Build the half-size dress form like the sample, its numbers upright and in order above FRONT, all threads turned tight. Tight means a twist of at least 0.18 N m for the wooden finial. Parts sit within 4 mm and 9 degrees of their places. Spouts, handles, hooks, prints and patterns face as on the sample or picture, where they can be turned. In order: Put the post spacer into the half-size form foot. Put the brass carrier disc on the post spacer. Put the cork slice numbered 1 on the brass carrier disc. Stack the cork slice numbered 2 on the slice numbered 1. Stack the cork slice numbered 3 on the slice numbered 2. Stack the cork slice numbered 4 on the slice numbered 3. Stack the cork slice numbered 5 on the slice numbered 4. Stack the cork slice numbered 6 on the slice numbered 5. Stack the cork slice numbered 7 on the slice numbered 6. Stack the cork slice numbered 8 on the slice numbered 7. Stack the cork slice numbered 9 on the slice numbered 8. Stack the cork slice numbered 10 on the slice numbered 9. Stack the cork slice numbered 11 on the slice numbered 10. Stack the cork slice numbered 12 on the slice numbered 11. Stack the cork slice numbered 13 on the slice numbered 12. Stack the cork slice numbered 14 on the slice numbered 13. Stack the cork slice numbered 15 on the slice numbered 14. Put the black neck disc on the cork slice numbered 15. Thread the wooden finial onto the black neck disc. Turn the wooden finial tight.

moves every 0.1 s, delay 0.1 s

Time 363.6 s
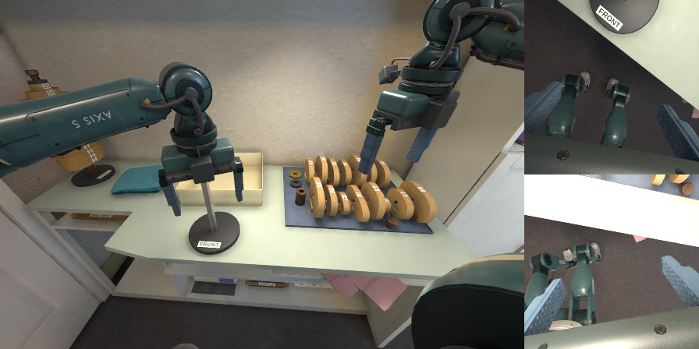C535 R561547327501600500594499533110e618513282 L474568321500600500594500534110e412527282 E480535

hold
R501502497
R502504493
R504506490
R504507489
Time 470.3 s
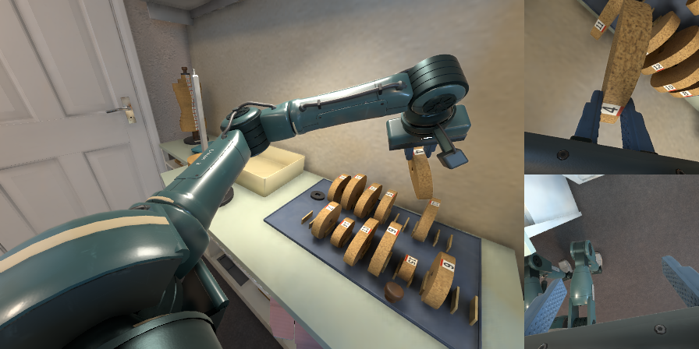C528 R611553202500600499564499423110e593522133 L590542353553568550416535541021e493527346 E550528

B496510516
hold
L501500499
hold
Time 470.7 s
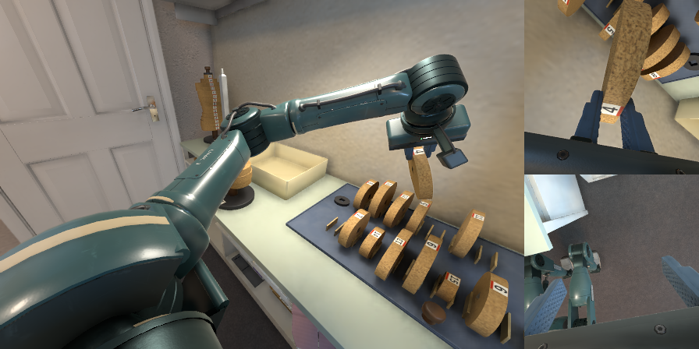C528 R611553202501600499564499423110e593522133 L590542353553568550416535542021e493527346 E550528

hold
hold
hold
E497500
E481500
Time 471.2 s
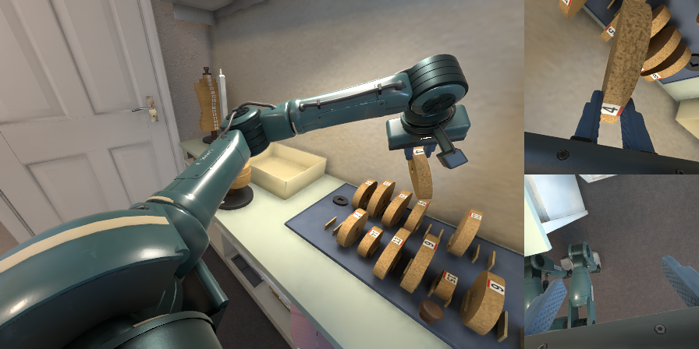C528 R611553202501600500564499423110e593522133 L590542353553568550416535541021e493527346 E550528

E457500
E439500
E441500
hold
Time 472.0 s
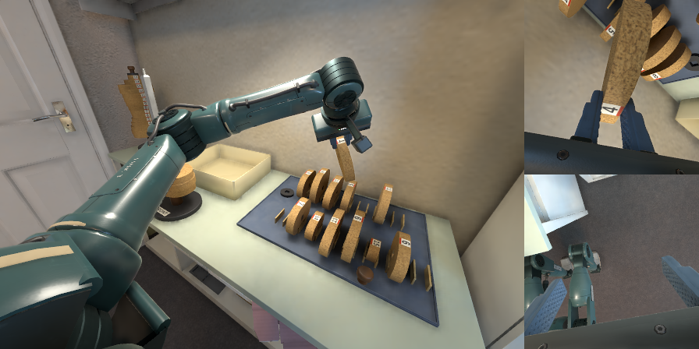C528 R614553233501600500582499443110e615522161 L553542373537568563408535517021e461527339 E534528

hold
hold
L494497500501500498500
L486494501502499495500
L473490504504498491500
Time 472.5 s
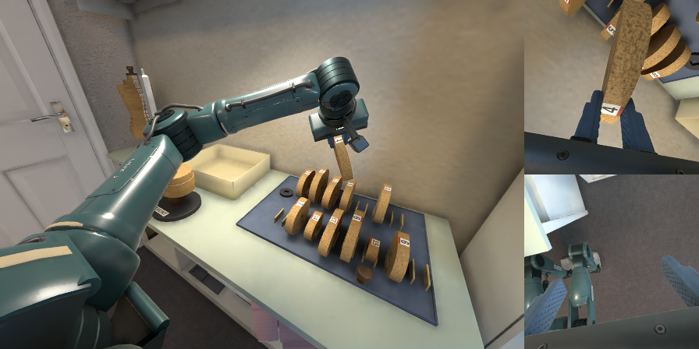C528 R613553233501600500582499443110e615522162 L551541373539567564408536517021e459527339 E534528

L463486506505497488500
L458483507505497485500
L457481507505496484500
L456479508505495484500
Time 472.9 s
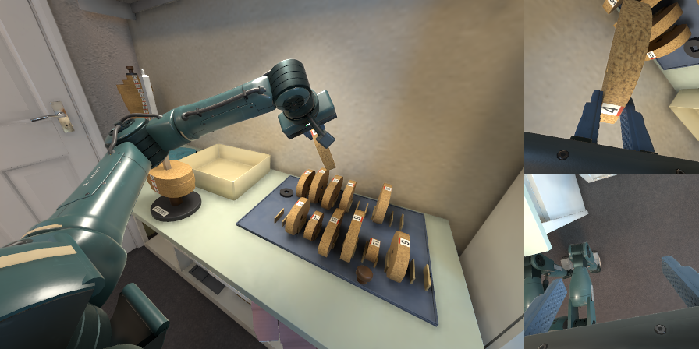C528 R614553233501600500582499443110e615522161 L535535375547553570416552517021e442531339 E534528

L457478508505495484500
L456476506505494483500
L455474505504494483500
L455474505503494484500
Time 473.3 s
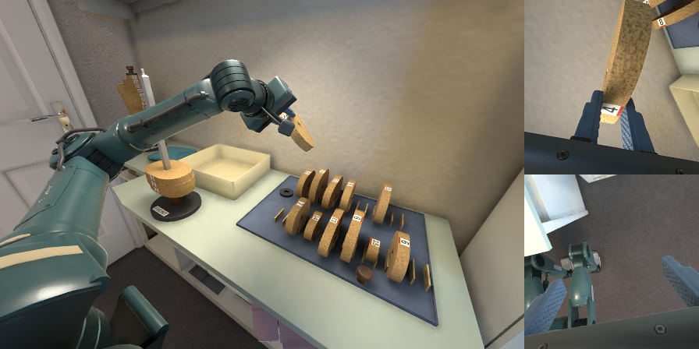C528 R614553233501600500582499443110e615522161 L512523378553533578433573515021e416537330 E534528

L454474505503494485500
L454475503502493485500
L453475503501493485500
L452476503501492486500
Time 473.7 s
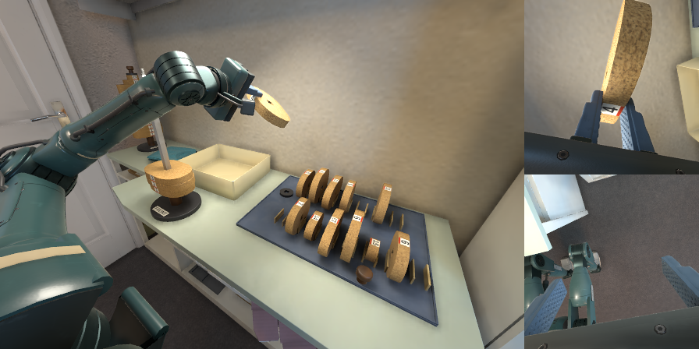C528 R614553233501600500582499443110e615522162 L492512380550518584450586511021e402540318 E534528

L451477502501492487500
L451479502501491487500
L450480502501491487500
L450481502500491487500
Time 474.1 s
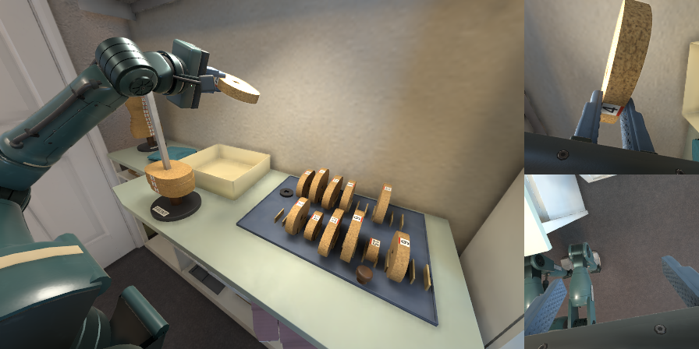C528 R614553233501600500582499443110e615522162 L472503380543509590465593507021e394542310 E534528

L449483502500490488500e487507480
L448485502500489489500e489509482
L447488502499489489500e491508482
L446490502499488489500e492508483
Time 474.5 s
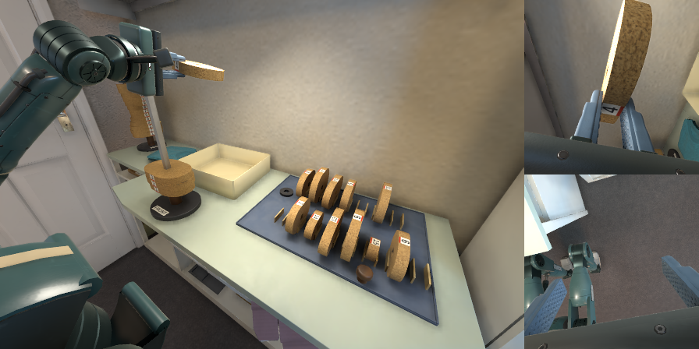C528 R614552233501600500582499443110e615521162 L447495381528502596484599503021e387546298 E534528

L446492502500488490500e493509483
L448496503500488491500
L452499503499489492500
L465501502499491495500
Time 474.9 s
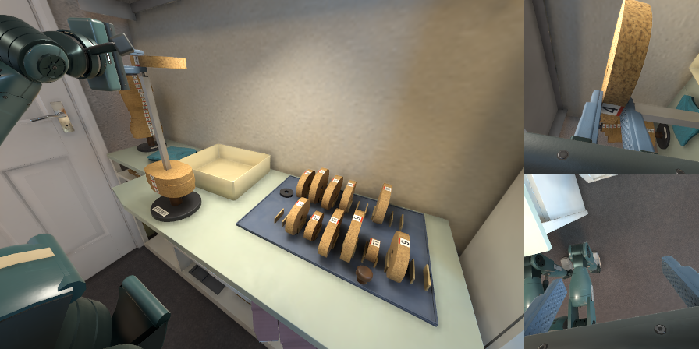C528 R614553233501600500582499443110e615522162 L424494382511500599498600500021e384549291 E534528

L478500501500494497500
L491500501
L498500500
hold
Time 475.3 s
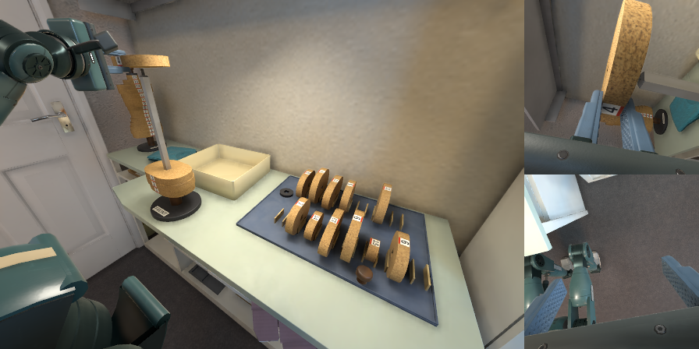C528 R614553233501600500582499443110e615522161 L418494382505500600500600500021e383550289 E534528

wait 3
L501500500
hold
L501499500
hold
hold
L500500500
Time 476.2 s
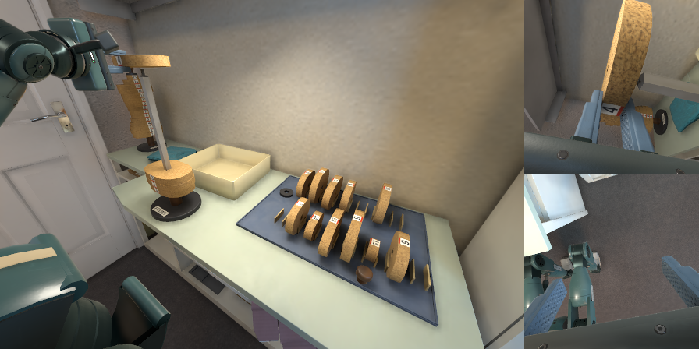C528 R614553233501600500582499443110e615522162 L418494382506500600500600500021e383550289 E534528

L500503500
L500508499
L500511499
L500513499
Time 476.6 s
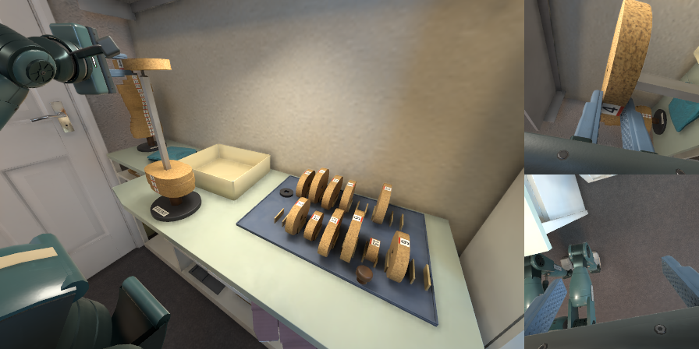C528 R614553233501600500582499443110e615522162 L418497382505500600500600500021e383551287 E534528

L500517500
L500520500e497508487
L501530501e497511484
L500540501e497514478
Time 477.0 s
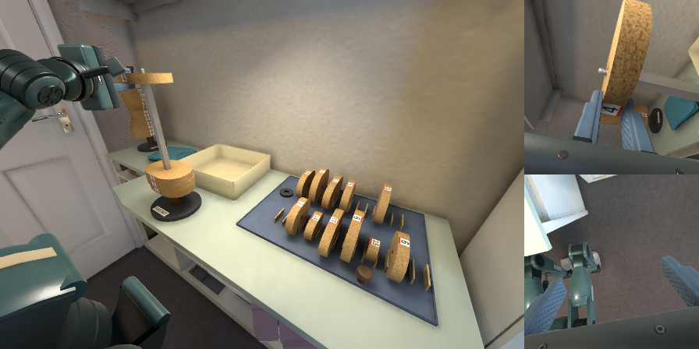C528 R614553233501600500582499443110e615522162 L418506382505500600500600500021e381554281 E534528

L500548501
L500550500
L501551500e501517478
L500550500e504522483
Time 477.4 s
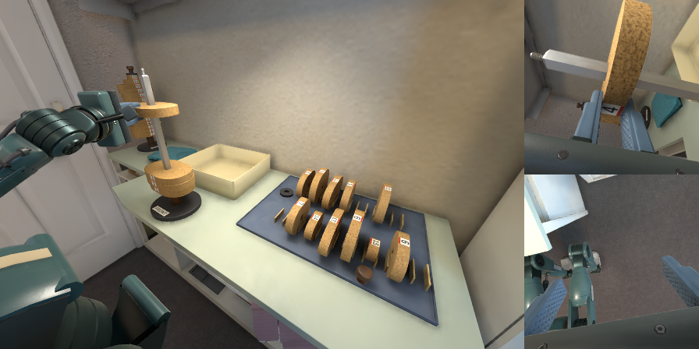C528 R614553233501600500582499443110e615522162 L418528382506500600500600500021e381561270 E534528

L500550501e505523485
L500551501e507525486
L500548500e508525487
L500543500e510526490
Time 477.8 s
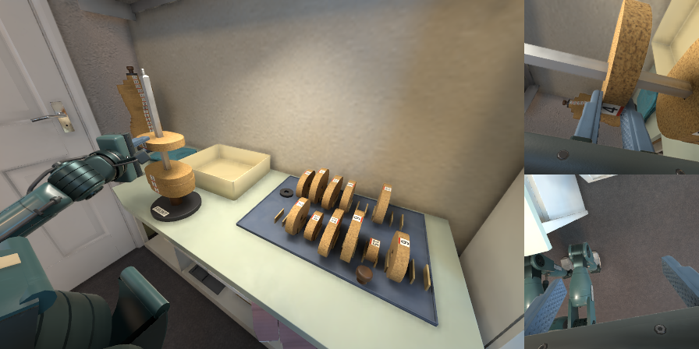C528 R614553233501600500582499443110e615522162 L418550382506500600500600500021e384572263 E534528

L500534500e509522493
L500524500e507515495
L500513500e504507498
Le502503500
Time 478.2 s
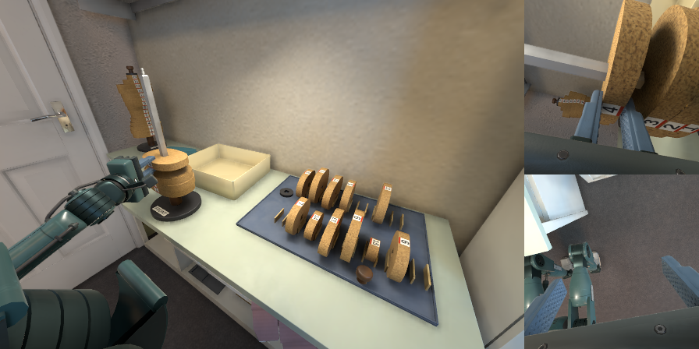C528 R614553233501600500582499443110e615522162 L418560382506500600500600500021e386578261 E534528

hold
hold
hold
L500500500500500500510
L500500500500500499505
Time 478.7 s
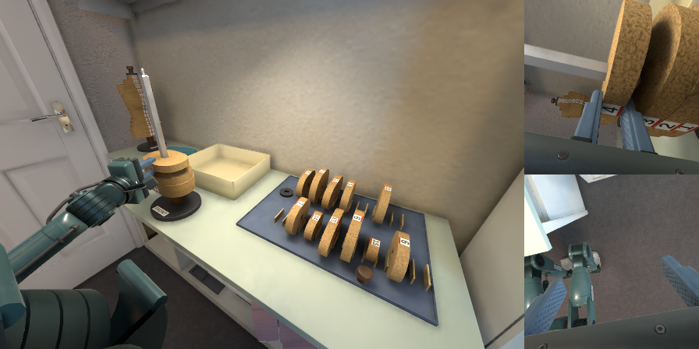C528 R614553233501600500582499443110e615522162 L418561382506500600500600500021e387579260 E534528

hold
hold
hold
L500500495
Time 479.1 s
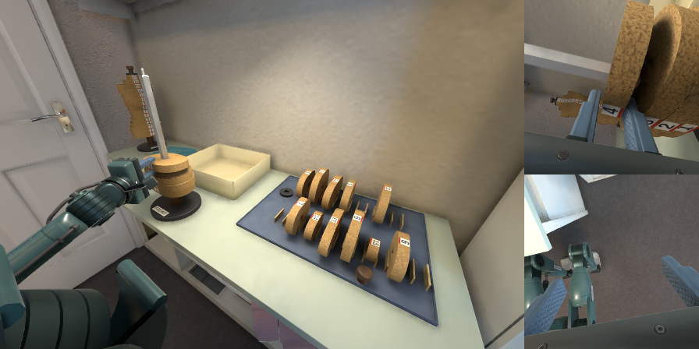C528 R614553233501600500582499443110e615522162 L418561382506501600501600499026e387579260 E534528

L499500488
L499500480
L499497477
L501486482497499499500
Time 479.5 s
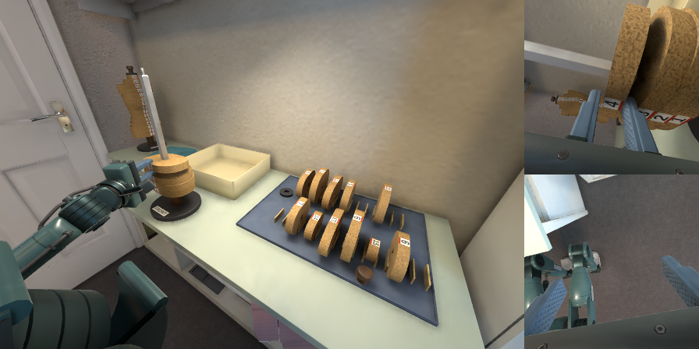C528 R614553233501600500582499443110e615522162 L418561376506500600501600500026e387579252 E534528

L506473491494499497500
L513463501491499495500
L519459507489498493510e487464541
L527460510488497493500
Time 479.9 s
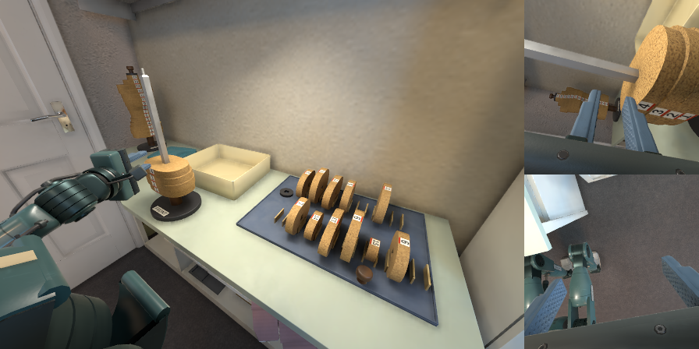C528 R614553233501600500582499443110e615522162 L421550373505508600505600492026e382567256 E534528

L532464512488497493500
L537469512488497492500
L542475511488497492500
L546483509487496492500
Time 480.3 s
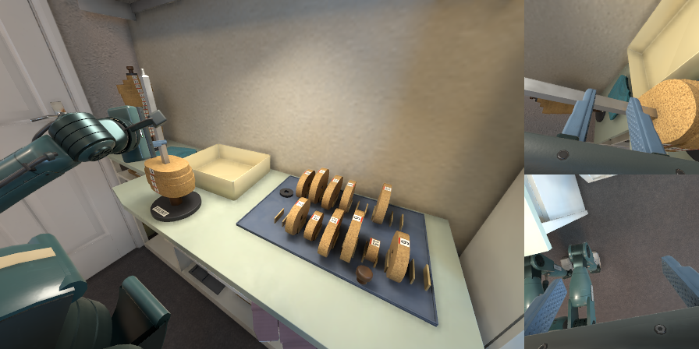C528 R614553233501600500582499443110e615522162 L434534378503526597517595474036e382554282 E534528

L549489509487495492500
L551495508488496492500
L552500506489496492500
L552504505490495493500
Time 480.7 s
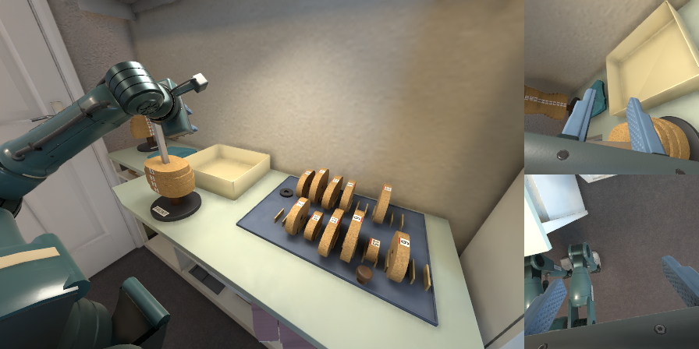C528 R613553233501600500582499443110e615522161 L456529382502544590531585458036e394543310 E534528

L552508505490496493500e541481536
L552512504490496492500
L551513503491496492500
L551516502491496493500
